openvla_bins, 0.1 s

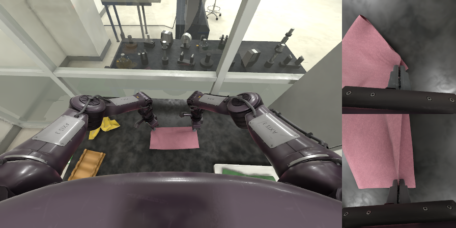R 158 104 873, 5 67 74, 1 -75 67, 2. L -119 101 877, 12 62 77, -67 -52 53, 2. Base. Head 0 58. Camera 1621, 0 -53 -85

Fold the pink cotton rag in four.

128 128 129 128 128 128 97 128 128 128 128 128 128 97 128 128 128 128 128
